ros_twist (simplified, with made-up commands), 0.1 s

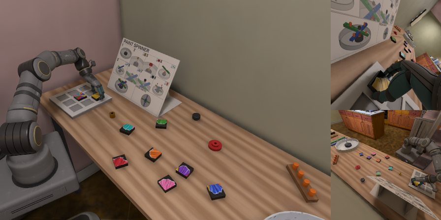R 412 344 871, 0 0 -100, 28 -96 0, 48, tips 13 8 105, 17 68 106, 3 68 105. Base. Camera 139 -712 1556, 44 67 -60, 85 -53 2

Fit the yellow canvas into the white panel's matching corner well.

twist: {linear: {x: 0.000, y: 0.002, z: 0.048}, angular: {x: 0.00, y: 0.00, z: 0.00}}
gripper: {position: 0.056}
thumb: {thumb_x: 0.000, thumb_y: -0.031, thumb_z: 0.000}
index: {index_x: 0.000, index_y: 0.045, index_z: 0.000}
middle: {middle_x: 0.001, middle_y: 0.046, middle_z: 0.000}
cmd_vel: {linear: {x: 0.000, y: 0.000}, angular: {z: 0.00}}
